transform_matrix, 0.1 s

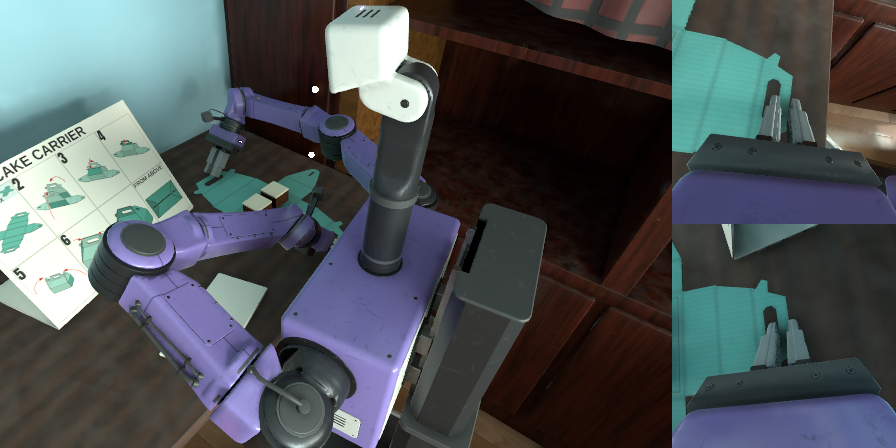R 659 -336 798, 9 63 -77, 99 -13 0, 15. L 244 -244 798, -10 -70 -71, -99 14 0, 15. Base. Camera -66 467 1525, 29 -70 -66, -90 -44 7
right matrix: 0.102 0.991 0.086 0.659 0.761 -0.133 0.635 -0.336 0.641 0.001 -0.768 0.798; gripper: 0.015
left matrix: -0.097 -0.990 -0.098 0.244 -0.699 0.138 -0.702 -0.244 0.709 0.000 -0.705 0.798; gripper: 0.015
base: 0.000 0.000 0.000

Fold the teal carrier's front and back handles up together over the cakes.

right matrix: 0.090 0.991 0.100 0.659 0.765 -0.133 0.630 -0.335 0.637 0.020 -0.770 0.799; gripper: 0.000
left matrix: -0.084 -0.990 -0.111 0.245 -0.706 0.138 -0.695 -0.245 0.703 0.020 -0.711 0.799; gripper: 0.000
